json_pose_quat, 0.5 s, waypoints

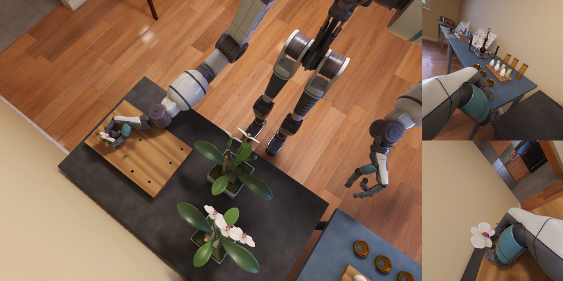R 762 -519 68, 96 -2 -28, -3 -100 -3, 12, tips 22 35 153, 23 81 154, 8 54 93. L 342 426 133, 74 -27 -62, -35 -94 -1, 12, tips 21 -35 153, 23 -81 155, 9 -54 93. Base. Camera 786 57 1147, -26 -19 -95, -59 81 0
{"right": {"position": [0.762, -0.519, 0.068], "rotation": [0.003, -0.800, 0.019, -0.600], "gripper": 0.012, "thumb": [0.022, 0.035, 0.153], "index": [0.023, 0.081, 0.154], "middle": [0.008, 0.054, 0.093]}, "left": {"position": [0.342, 0.426, 0.133], "rotation": [0.073, 0.884, -0.160, 0.432], "gripper": 0.012, "thumb": [0.021, -0.035, 0.153], "index": [0.023, -0.081, 0.155], "middle": [0.009, -0.054, 0.093]}, "base": [0.000, 0.000, 0.000]}

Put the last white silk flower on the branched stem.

{"right": {"position": [0.762, -0.519, 0.069], "gripper": 0.006, "thumb": [0.022, 0.040, 0.153], "index": [0.024, 0.077, 0.154]}}
